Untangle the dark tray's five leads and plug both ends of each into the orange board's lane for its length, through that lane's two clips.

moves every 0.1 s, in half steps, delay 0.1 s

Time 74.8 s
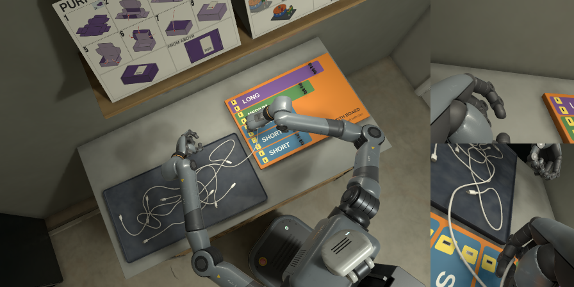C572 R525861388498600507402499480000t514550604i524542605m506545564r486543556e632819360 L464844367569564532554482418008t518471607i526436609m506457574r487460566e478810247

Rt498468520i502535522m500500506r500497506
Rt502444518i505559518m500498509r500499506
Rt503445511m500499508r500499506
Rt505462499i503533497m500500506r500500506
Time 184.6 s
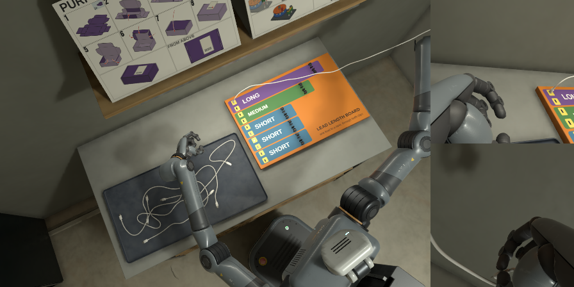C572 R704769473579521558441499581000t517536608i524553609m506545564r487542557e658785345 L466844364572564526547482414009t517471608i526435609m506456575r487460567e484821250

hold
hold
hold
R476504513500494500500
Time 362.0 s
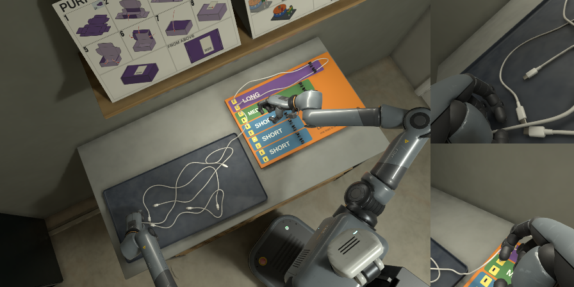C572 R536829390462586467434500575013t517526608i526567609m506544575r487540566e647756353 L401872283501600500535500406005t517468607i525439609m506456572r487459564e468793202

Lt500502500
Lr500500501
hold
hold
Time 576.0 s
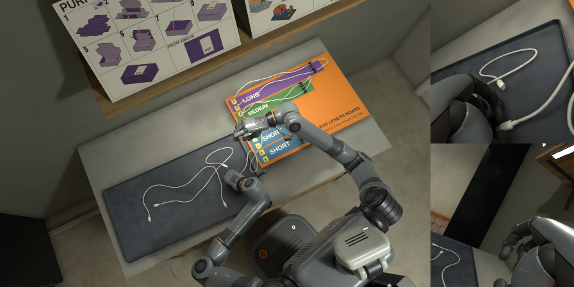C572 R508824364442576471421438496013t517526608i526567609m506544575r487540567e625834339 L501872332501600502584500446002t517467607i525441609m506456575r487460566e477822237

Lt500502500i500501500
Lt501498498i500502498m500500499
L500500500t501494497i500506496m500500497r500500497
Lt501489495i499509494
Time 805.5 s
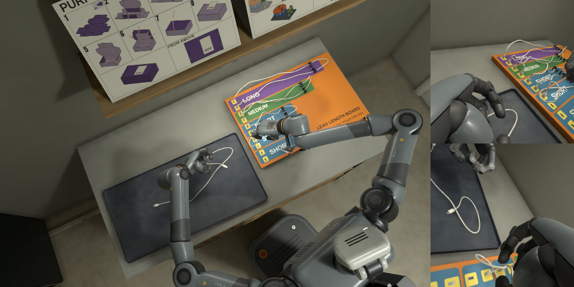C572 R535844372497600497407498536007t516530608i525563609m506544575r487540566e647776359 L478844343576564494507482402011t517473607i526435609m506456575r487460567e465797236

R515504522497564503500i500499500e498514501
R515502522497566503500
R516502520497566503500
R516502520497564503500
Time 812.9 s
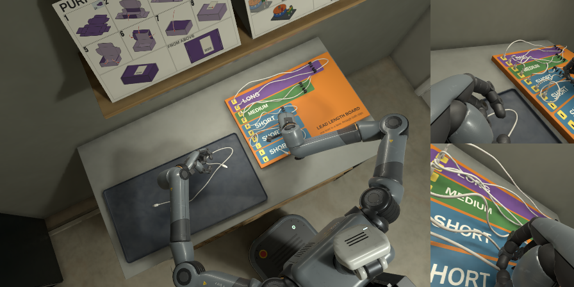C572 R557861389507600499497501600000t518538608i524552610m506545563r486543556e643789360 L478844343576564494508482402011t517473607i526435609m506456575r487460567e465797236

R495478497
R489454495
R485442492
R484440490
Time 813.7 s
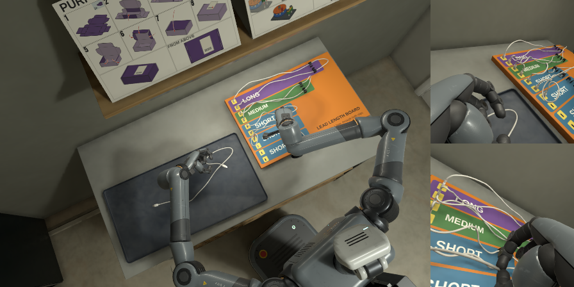C572 R551840385507600499497501600000t518538608i524552610m506545563r486543556e640782361 L478844343576564494507482402011t517473607i526435609m506456575r487460567e465797236

R468428478e469482509
R468426478e467482509
R468426478e465480508
R466422478t501509495e463480508
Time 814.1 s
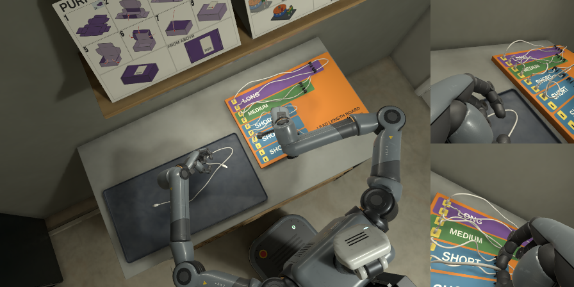C572 R545826381508600498497502600000t516539608i524551610m506545563r486543556e634779363 L478844343576564494507482402011t517473607i526435609m506456575r487460567e465797236

R469424476i500494496e462470505
R470434479e464458504
R475446484e473450500
R484462490e480458497
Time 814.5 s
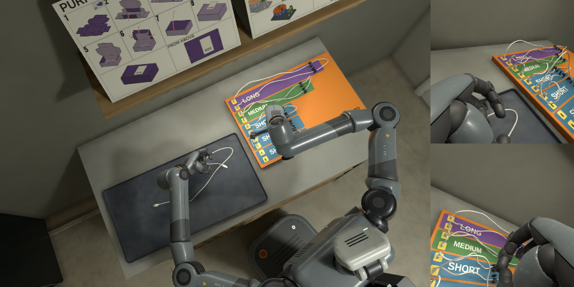C572 R537809376507600499497501600000t516541607i524549608m506545563r486543556e626772364 L477844343576564494508482402011t517473607i526435609m506456575r487460567e465797236

R493478494e490478498
R497492497
Rt502502499i500498499m500500499r500500499
Rt501501500i500499500m500500501r500499501
Ri500500499m500499503r500499503
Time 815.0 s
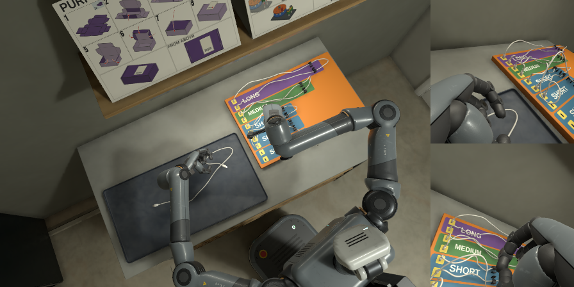C572 R535805375507600499497502600000t516541607i524549608m506545563r486543556e623766364 L478844343576564494508482402011t517473607i526435609m506456575r487460567e465797236

Rt501501499m500499504r500498504
R509502498502492500500t501500499i500500499m500499504r500499503
R521508497502476499500t501496500i501505500m500500505r500499504
R536514496504460499500t500491501i501511501m500500506r500499506
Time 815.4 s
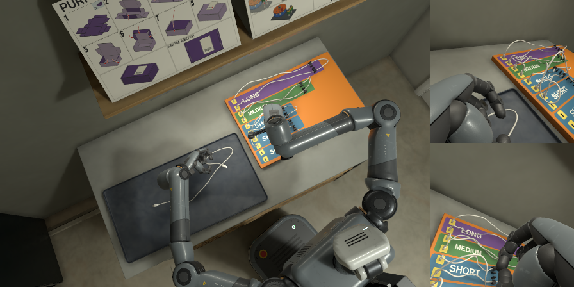C572 R536806375507600499494501600000t516540607i524551608m506544567r487541559e625766364 L478844343576564494508482402011t517473607i526435609m506456575r487460567e465797236

R548518495506450499500t500490501i501512501m500500506r500499506
R553520492506444499500m500500505
R554520490504440499500r500500502
R545516492504450499500i500501500
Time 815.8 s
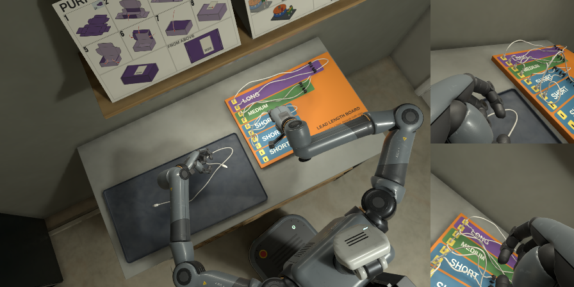C572 R544809374507600505465497594005t517531608i525561609m506544573r487540565e644765359 L478844343576564494507482402011t517473607i526435609m506456575r487460567e465797236

R528510496502470499500t501500500i500499500
R513508497500484500500t501501500e527498482
R507506497500486500500e520528492
R510506500500486500500e522550495
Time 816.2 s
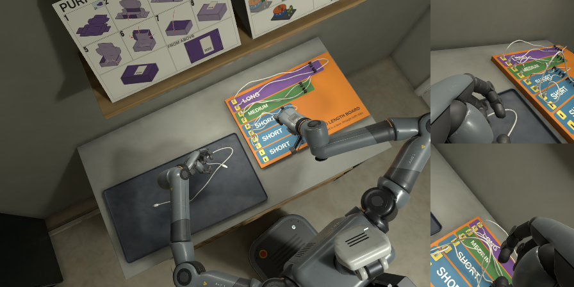C572 R552812373505599511437495577007t517529608i525563609m506544575r487540566e657762351 L478844343576564494507482402011t517473607i526435609m506456575r487460567e465797236

R515506499500488500500e520554494
R515504499502488500500e516556493
R511504496502486500500e514562493
R511504498502486500500e512570493
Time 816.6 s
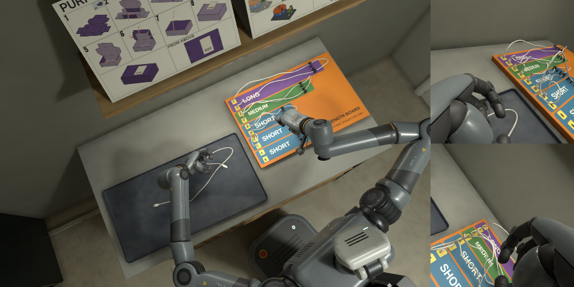C572 R555813373504599512429494570006t517530608i525562609m506544575r487540566e662773350 L478844343576564494508482402011t517473607i526435609m506456575r487460567e465797236

R515504499502484499500e507608489
R519504498502480499500e488660481
R522506501504478501500e459688464
R524508502504478499500e434682449
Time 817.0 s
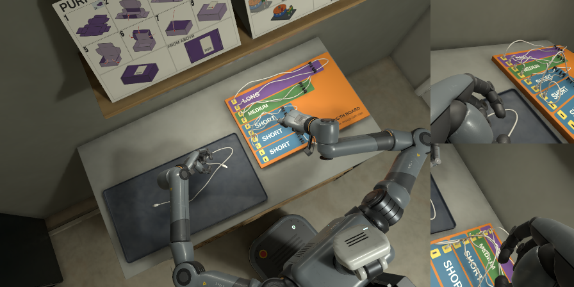C572 R558814372502599514420494560006t517530608i525562609m506544575r487540566e662797347 L478844343576564494508482402011t517473607i526435609m506456575r487460567e465797236

R523508499502478499500e417652441
R526510496505470497500e406630428
R534518494507458497500e419602425
R538524495507448497500e465558440
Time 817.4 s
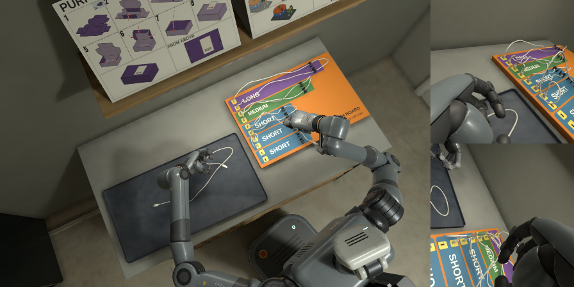C572 R564816373499599516410492543006t517530608i525562609m506544575r487540566e646833333 L478844343576564494508482402011t517473607i526435609m506456575r487460567e465797236

R540530497507442496500
R539534499507440497500e546494478
R539540501507440497500e551488483
R534544502507440497500e536490486
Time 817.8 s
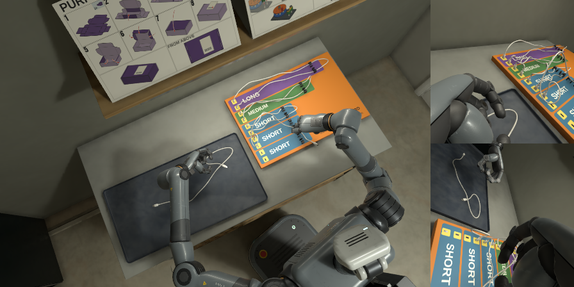C572 R572823372493598520400492502006t517530608i525562609m506544575r487540566e646840323 L478844343576564494508482402011t517473607i526435609m506456575r487460567e465797236

R528548503507440497500e542478496
R524552504507440497500e540476503
R523556507507440497500e533474510
R521560507505440497500e531468518
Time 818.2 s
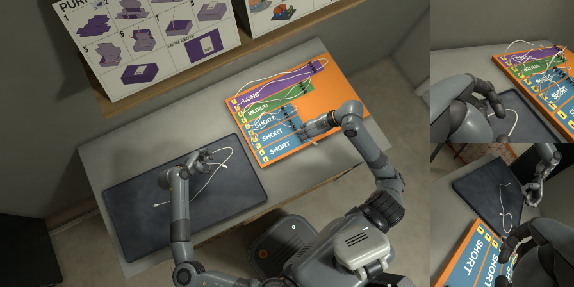C572 R579833372485597520409494458006t517530608i525562609m506544575r487540566e655836321 L478844343576564494508482402011t517473607i526435609m506456575r487460567e465797236

R519560507505440497500e529462525
R515556508506446499500e525462526
R513550507506454499500e513472524
R511546507504468499500e512474519
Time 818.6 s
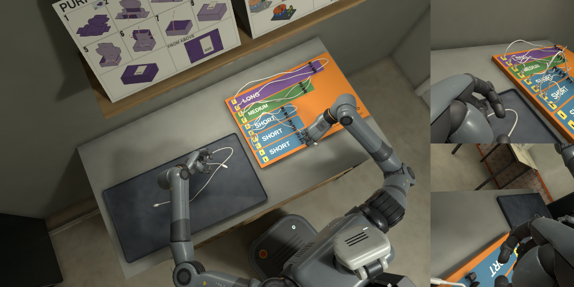C572 R582845373479596516432497426006t517530608i525562609m506544575r487540566e662828326 L478844343576564494508482402011t517473607i526435609m506456575r487460567e465797236

R504544507502484499500e512480511
R501536506500496500500e505492503
hold
R500504500
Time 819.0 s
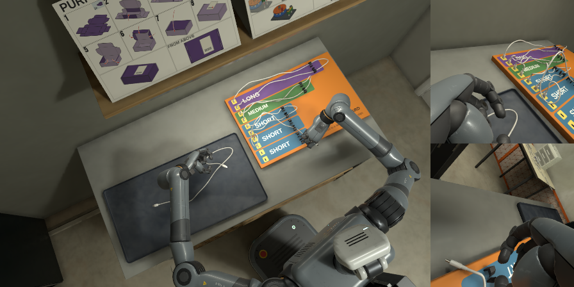C572 R584856375476596514448499414006t517530608i525562609m506544575r487540566e663825328 L478844343576564494508482402011t517473607i526435609m506456575r487460567e465797236

hold
hold
R507514496
R512532491
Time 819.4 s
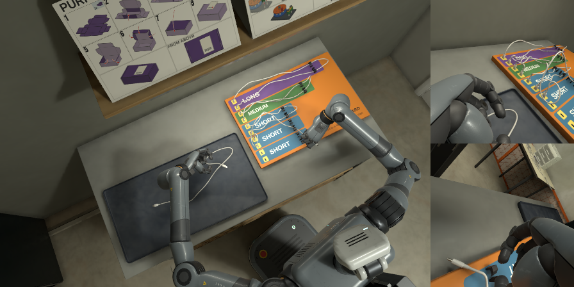C572 R584857375476596514448499414006t517530608i525562609m506544575r487540566e663825328 L478844343576564494508482402011t517473607i526435609m506456575r487460567e465797236

R513538489
R511534490
R503530497
R498524501
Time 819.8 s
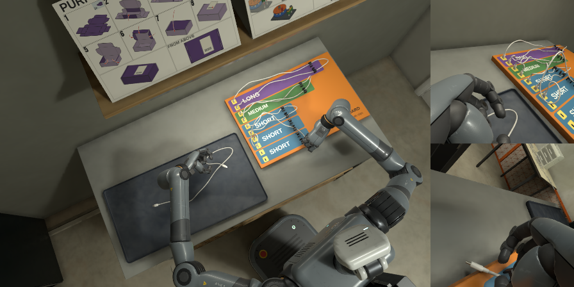C572 R587865373476596514448499415006t517530608i525562609m506544575r487540566e665826324 L478844343576564494508482402011t517473607i526435609m506456575r487460567e465797236

R498514501
hold
hold
hold
hold
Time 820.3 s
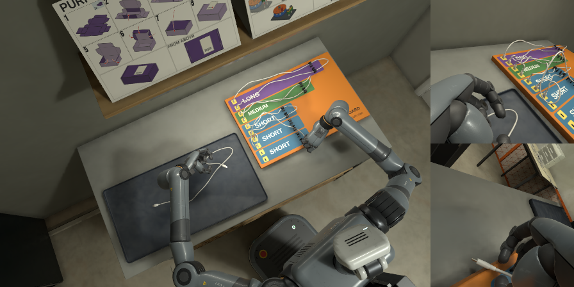C572 R586867373476596514448499415006t517530608i525562609m506544575r487540566e665827324 L478844343576564494508482402011t517473607i526435609m506456575r487460567e465797236

Rt500502500i500497500
Rt500504500i500495500
Ri500495500
Rt500503500i500494500
